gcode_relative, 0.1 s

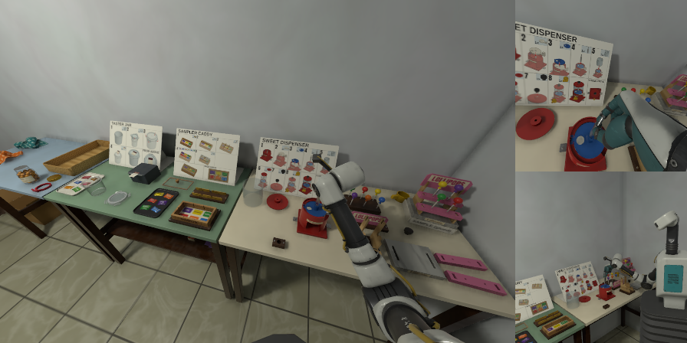R 517 -424 207, 29 19 -94, 55 -83 1, 4, tips 14 33 124, 16 59 126, 6 45 63, -10 43 56, -22 42 51. Base. Camera 90 -30 681, 78 -22 -59, -27 -96 0

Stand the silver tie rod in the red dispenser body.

G91 G1 X-0.9 Y0.8 Z-0.4 A0.8 B-3.1 C-10.7 S0.0
